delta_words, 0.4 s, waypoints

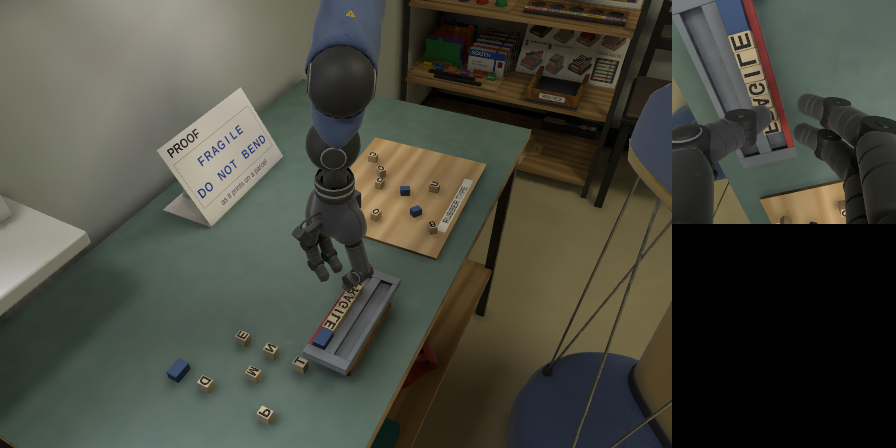R -26 682 643, -1 100 0, -68 -1 73, 21, tips 0 -23 177, 15 21 178, -15 20 178. Camera 797, -3 66 75, 100 4 0

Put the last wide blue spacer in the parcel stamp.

R left 146 down 3 near 58 cw 3 tipleft 1 close 1t500501500i500501500m500501500
